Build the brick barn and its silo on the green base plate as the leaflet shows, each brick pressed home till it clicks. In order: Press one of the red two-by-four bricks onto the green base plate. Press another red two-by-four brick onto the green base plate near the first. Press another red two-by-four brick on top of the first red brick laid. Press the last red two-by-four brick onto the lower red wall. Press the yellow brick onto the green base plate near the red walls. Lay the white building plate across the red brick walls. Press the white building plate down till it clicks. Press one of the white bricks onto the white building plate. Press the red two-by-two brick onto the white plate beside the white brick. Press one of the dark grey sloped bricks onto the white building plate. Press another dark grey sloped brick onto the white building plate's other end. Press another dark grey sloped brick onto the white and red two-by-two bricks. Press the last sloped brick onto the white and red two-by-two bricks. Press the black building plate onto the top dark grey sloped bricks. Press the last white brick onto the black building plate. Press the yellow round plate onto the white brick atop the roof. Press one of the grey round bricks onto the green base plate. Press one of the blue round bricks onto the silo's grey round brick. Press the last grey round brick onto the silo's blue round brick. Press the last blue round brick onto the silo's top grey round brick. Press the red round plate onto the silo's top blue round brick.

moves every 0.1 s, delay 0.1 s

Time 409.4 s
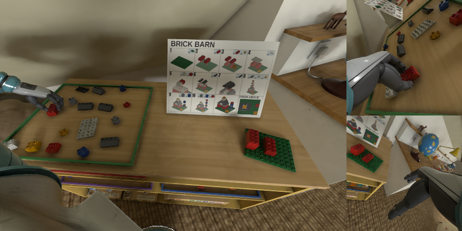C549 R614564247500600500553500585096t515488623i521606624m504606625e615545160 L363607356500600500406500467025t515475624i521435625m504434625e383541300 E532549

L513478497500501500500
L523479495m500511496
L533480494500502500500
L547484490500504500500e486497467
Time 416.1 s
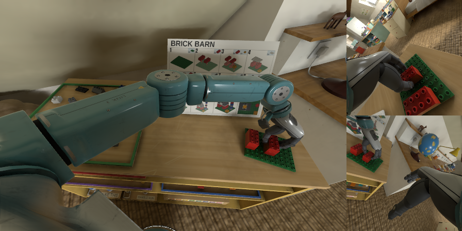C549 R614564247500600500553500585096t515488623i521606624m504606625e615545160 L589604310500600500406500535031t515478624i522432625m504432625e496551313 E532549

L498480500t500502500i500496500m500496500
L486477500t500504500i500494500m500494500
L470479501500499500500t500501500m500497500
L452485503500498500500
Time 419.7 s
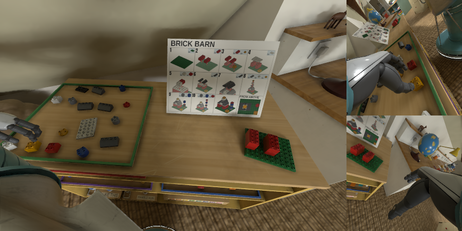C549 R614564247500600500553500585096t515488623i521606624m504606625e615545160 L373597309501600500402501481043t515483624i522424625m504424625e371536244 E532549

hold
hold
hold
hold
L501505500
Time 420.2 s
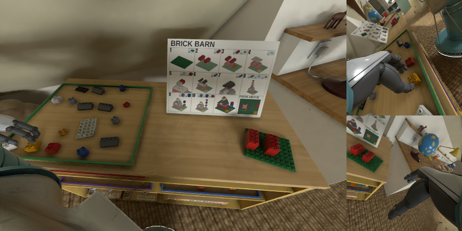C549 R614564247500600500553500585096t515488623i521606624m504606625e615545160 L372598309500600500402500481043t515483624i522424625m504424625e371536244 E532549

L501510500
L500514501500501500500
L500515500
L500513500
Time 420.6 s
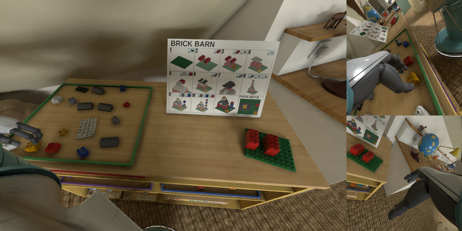C549 R614564247500600500553500585096t515488623i521606624m504606625e615545160 L372603309500600500402500482043t515483624i522424625m504424625e371538245 E532549

L500510500t500496500i500503500m500502500
L500507500t500494500i500505500m500505500
L500504500
Lt500495500i500505500m500505500
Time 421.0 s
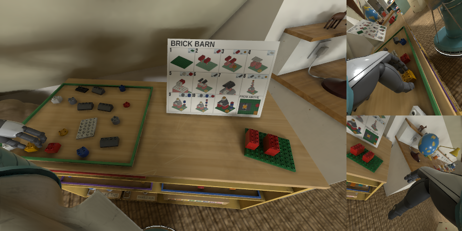C549 R614564247500600500553500585096t515488623i521606624m504606625e615545160 L372607309500600500402500482036t515479624i522428625m504427625e371539246 E532549

Lt500496500i500505500m500505500
Lt500496500i500505500m500505500
Lt500501500i499500500m500505500
Lt500494499i499504499m500501500
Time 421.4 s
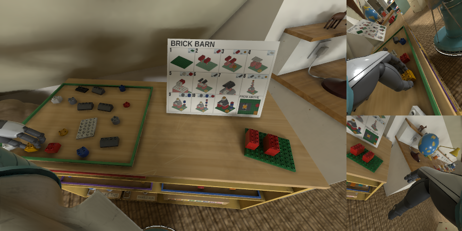C549 R614564247500600500553500585096t515488623i521606624m504606625e615545160 L372607309500600500402500482029t515476625i522432626m504432625e371539246 E532549

Lt501480495i499512497m500504498
Lt503468488i499520493m500508496
Lt504466486i499522492m500511495
L500499500t504467487i499523492m500512496
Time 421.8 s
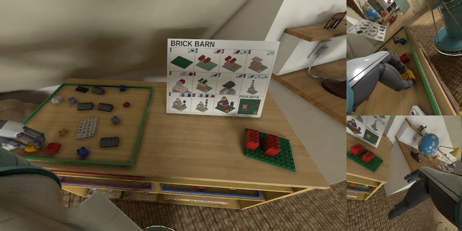C549 R614564247500600500553500585096t515488623i521606624m504606625e615545160 L372607309500600500402500482025t515473624i520433625m504432625e371539246 E532549

L500490500
L503481500m501512496
L516476502500501500500t503467487
L531476504500502500500
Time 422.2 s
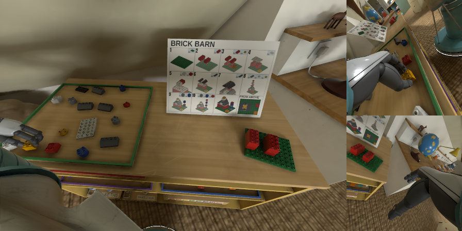C549 R614564247500600500553500585096t515488623i521606624m504606625e615545160 L373602309500600500402500482025t516473624i520433625m504433625e371536244 E532549

L547480507500503500500
L558484511500505500500
L563488513500507500500
L564490514500508499500
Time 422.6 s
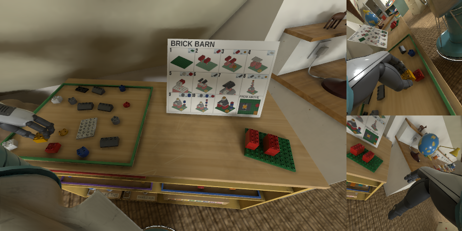C549 R614564247500600500553500585096t515488623i521606624m504606625e615545160 L394593313499600500401499488025t515473624i520433625m504433625e371532246 E532549

L564492515500508499500
L564493515500508499500
L564494513500508499500
L565494512500509499500
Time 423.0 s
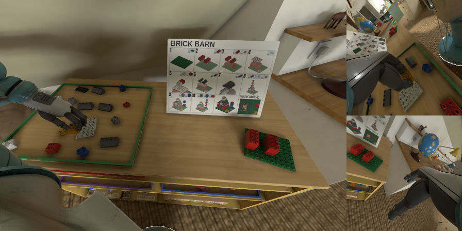C549 R614564247500600500553500585096t515488623i521606624m504606625e615545160 L421590319499600500400499500025t515473624i520433625m504433625e370531261 E532549

L565494511500509499500
L565495509500508499500
L565496506501507499500
L566496503501507499500
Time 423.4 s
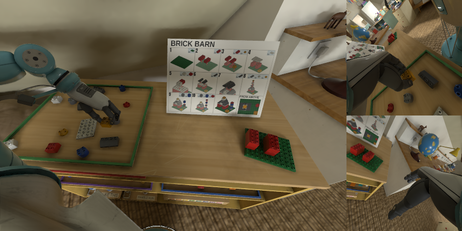C549 R614564247500600500553500585096t515488623i521606624m504606625e615545160 L449588323499600499401500512025t515473624i520433625m504433625e375533285 E532549

L566496501500507499500
L566496498500507500500
L565496495500506500500
L565496493500505499500e548509549
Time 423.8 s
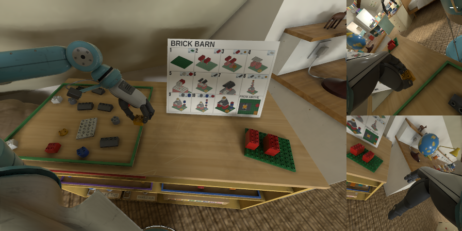C549 R614564247500600500553500585096t515488623i521606624m504606625e615545160 L477586323499600500403499523025t515473624i520433625m504433625e391539310 E532549

L565497491501504499500e553505544
L564497488501504499500t502467487e556504538
L564499486500503499500e560505532
L564499484500503499500e563503526
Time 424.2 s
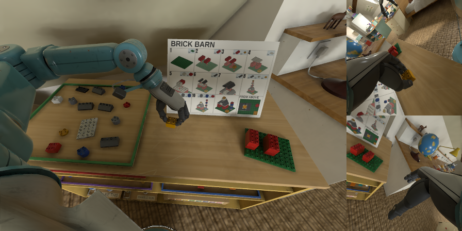C549 R614564247500600500553500585096t515488623i521606624m504606625e615545160 L505585319500600500404500529025t515473624i520433625m504433625e415542327 E532549

L563499483e565502520
L563500482500501500500e566501514
L563501482500501500500e566500507
L563501481e564499501
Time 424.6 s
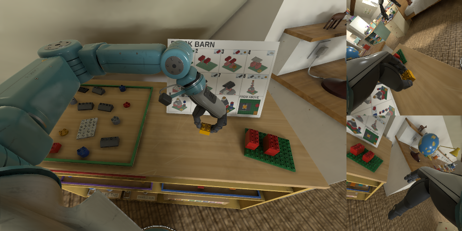C549 R614564247500600500553500585096t515488623i521606624m504606625e615545160 L532585311499600499405499532025t515473624i520433625m504433625e444542334 E532549

L562503481501501499500e564500494
L562505481e563502489
L563505482500501499500e561502483
L563507483500501499500e560503477
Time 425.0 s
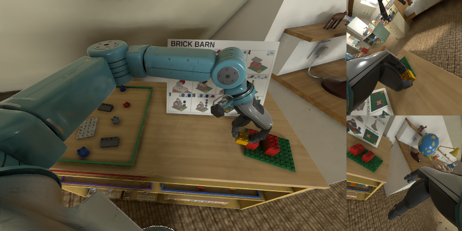C549 R614564247500600500553500585096t515488623i521606624m504606625e615545160 L559586303499600500406499533025t515473624i520433625m504433625e472542329 E532549

L562510484500501499500e559505470
L561515485501502499500e557507464
L556519488
L548523491
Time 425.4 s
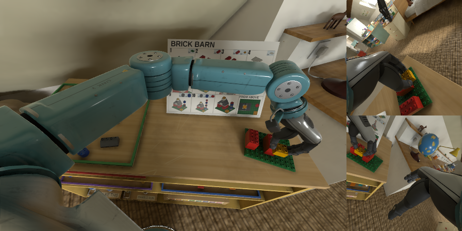C549 R614564247500600500553500585096t515488623i521606624m504606625e615545160 L586591295499600500407500536025t515473624i520433625m504433625e496545314 E532549

L534527495500500499500
L521529498
L509525501
L503517501
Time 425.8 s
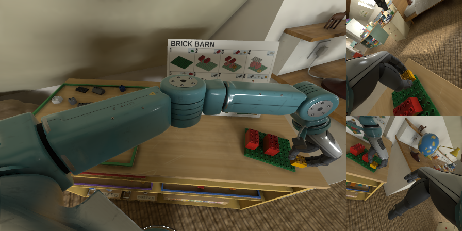C549 R614564247500600500553500585096t515488623i521606624m504606625e615545160 L599601293500600499407500536025t515473624i520433625m504433625e506551302 E532549

L500509501
hold
hold
L500500501
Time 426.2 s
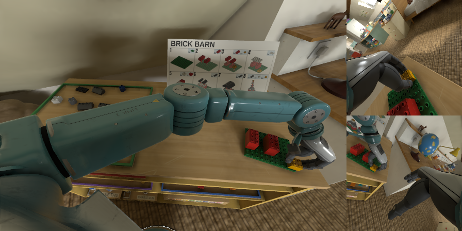C549 R614564247500600500553500585096t515488623i521606624m504606625e615545160 L599605293500600500407500536025t515473624i520433625m504433625e506552302 E532549

hold
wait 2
L500502501500501500500
L499503502
L499504501
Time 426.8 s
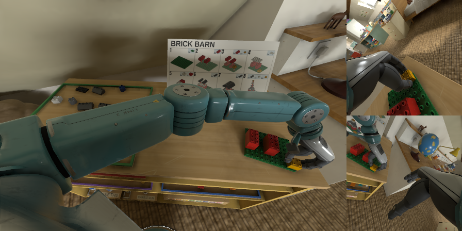C549 R614564247500600500553500585096t515488623i521606624m504606625e615545160 L599605293500600500407500537025t515473624i520433625m504433625e506552301 E532549

L500503501
L501502500
L501501500500499500500
L500502499500500500500
